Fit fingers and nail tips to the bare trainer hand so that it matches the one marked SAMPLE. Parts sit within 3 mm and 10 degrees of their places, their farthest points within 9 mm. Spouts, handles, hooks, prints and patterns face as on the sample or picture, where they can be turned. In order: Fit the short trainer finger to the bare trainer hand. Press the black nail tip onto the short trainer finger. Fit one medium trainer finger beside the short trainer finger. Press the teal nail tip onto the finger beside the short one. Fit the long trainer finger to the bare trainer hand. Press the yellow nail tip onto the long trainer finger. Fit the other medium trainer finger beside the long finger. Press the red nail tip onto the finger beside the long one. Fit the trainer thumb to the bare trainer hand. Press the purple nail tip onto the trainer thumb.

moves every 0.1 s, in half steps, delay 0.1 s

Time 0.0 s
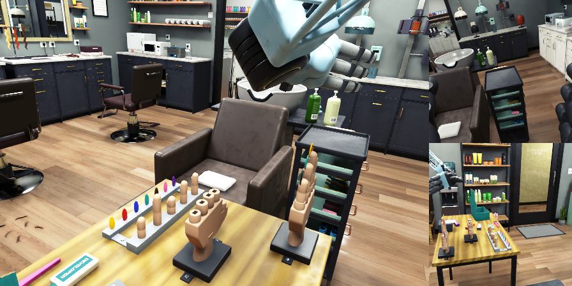C521 R555511409556507582579524444152t500408676i530590678m500590678r470590678e547448256

hold
B505500500
B518500500
B533500500
B542500500
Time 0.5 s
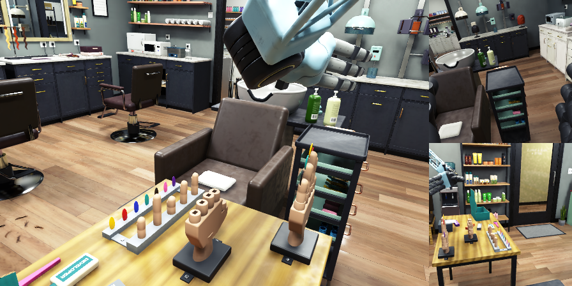C521 R552510411556507582579524444152t500408676i530590678m500590678r470590678e544448258

B541500500
B531500500
hold
hold
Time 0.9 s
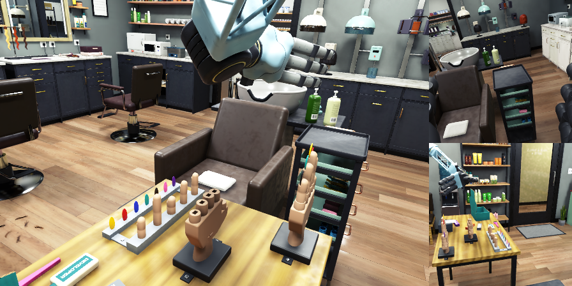C521 R538511420556507582579523444152t500408676i530590678m500590678r470590678e530448267

hold
hold
hold
hold
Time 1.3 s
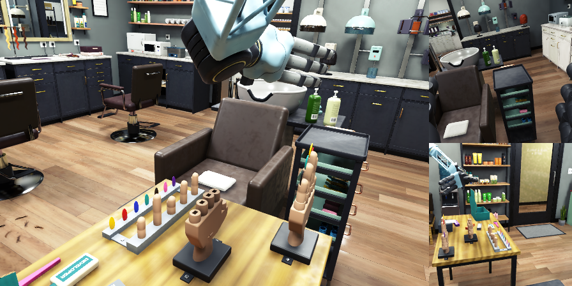C521 R539511420556507582579523444152t500408676i530590678m500590678r470590678e530448267

hold
hold
hold
Ri500506497r500506497
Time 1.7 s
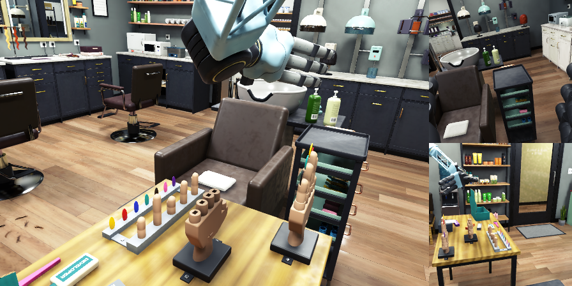C521 R539511419556507582579524444152t500408676i530590678m500590678r470590678e530448267

Ri500517492r500517492
Ri500522488r500522488
Ri500522487r500522487
Ri500518488r500518488
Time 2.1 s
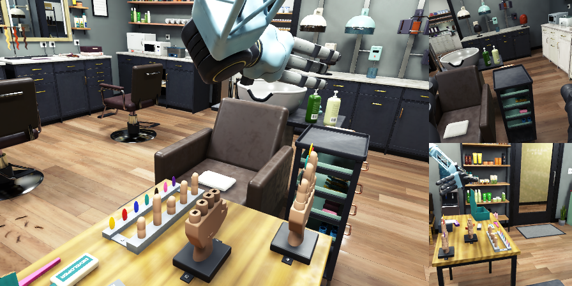C521 R539511419556507582579524444152t500408676i530608670m500590678r470608670e530448267

Ri500514489r500514489
hold
hold
R489500497500506513500t500502500m500499500
R477500494498514528500t500505500m500495500
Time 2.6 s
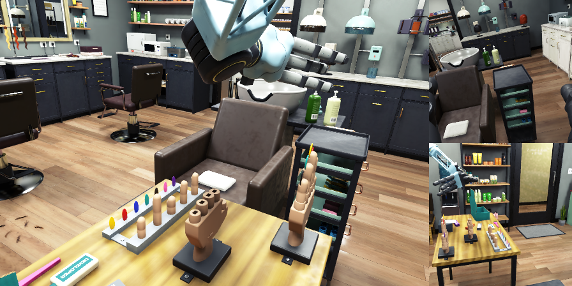C521 R539511419556507582579524444152t500407676i530622660m500590678r470622660e530448267

R471504492498518534500t500508500m500492500
R471506492499518532500t500510500m500490500
R468512491499518532500t500511500m500490500
R466514489499520532500t500509499m500489499
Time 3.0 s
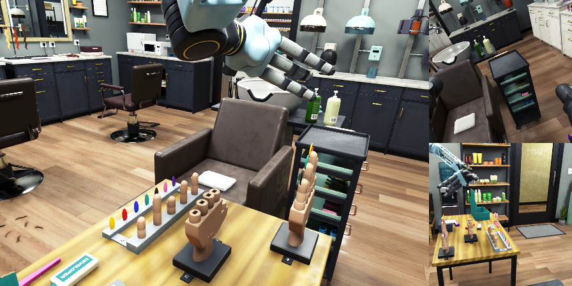C521 R533512418562521575565539435143t500415676i530622660m500582679r470622660e532442273

R464516492498522530500t500507499m500490499
R462520491498522530500t500506499m500490499
R461522489498522530500t500506500m500490500
R461524489498522530500t500507500m500489500e488506529
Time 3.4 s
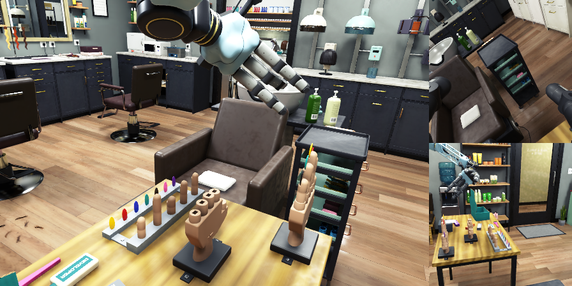C521 R525516415567536565544551426120t500425676i530622660m500569678r470622660e531440280

R459526489498522528500t500508500m500488500
R457528488500524527500t500509500m500488500
R459530487499526525500t500509500m500488500
R459532489497526526500t500509500m500489500
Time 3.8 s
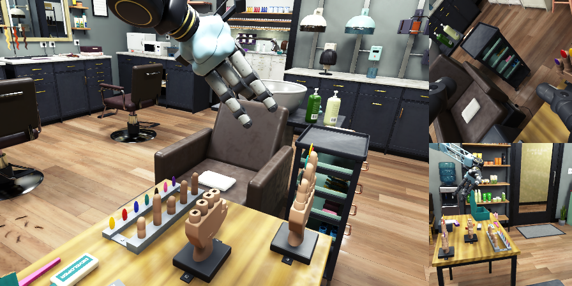C521 R516522412568550553519558421099t500433676i530622660m500555678r470622660e528441286

R459532489497526526500t500509500m500489500
R459532487499528525500t500509500m500488500
R459534487499528523500t500509500m500488500
R457538490499528523500t500509500m500488500
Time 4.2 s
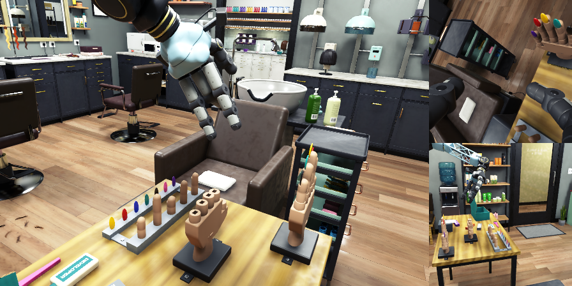C521 R507529409567563539492559420076t500443676i530622660m500542678r470622660e525444294

R459538489499528523500t500510500m500489500e483522532
R461538489496530522500t500511500m500496500
R461538489496530522500t500512500m500496500
R462540491498530521500t500512500m500496500
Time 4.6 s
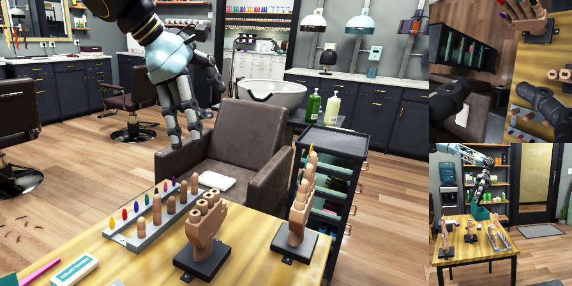C521 R498537406563574524465555424053t500453676i530622660m500529678r470622660e521449302

R464540490497530520500t500512500
R463540488496532520500t500512500
R466540489496532520500t500505499i500502498m500492498r500502498e489518534
R468540491495532518500t500501500i500503497m500500501r500503497e490518530
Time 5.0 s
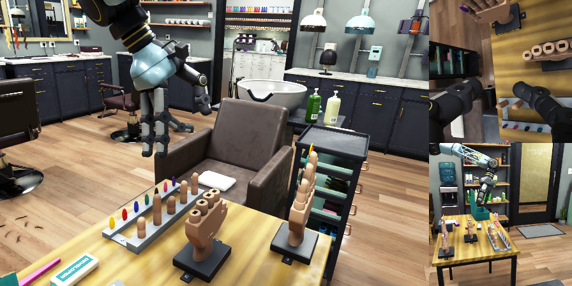C521 R489546403555583509441547434036t500466676i530622660m500526678r470622660e519453309

R466540489495532518500t500502500m500501501e491516532
R468540491495532518500t500505499i500503497m500497499r500503497
R471540492494532516500t500511497i500499500m500486495r500499500
R472540492493534517500t500502500i500505496m500502500r500505496
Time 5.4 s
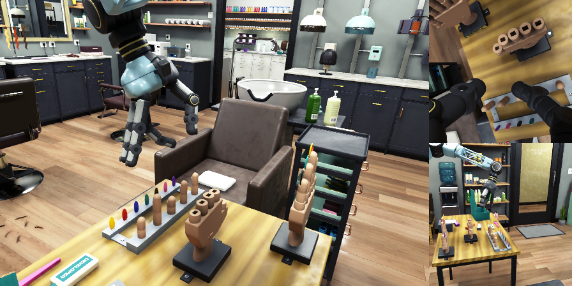C521 R481555400544589495422536449031t500470676i530621660m500524678r470621660e517457316

R472540492492534515500i500503497r500503497
R475538493492534515500i500507494r500507494
R475538493492532515500e499512523
R477538494492532515500
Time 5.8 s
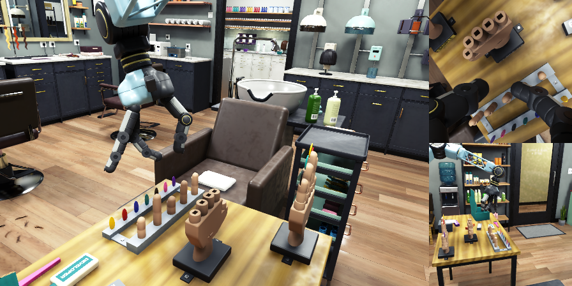C521 R474563398532593480408525469028t500473675i530620661m500524678r470620661e516459323

R479538494492534515500
R482538495491534513500
R484536494489534514500
R484536494489534514500
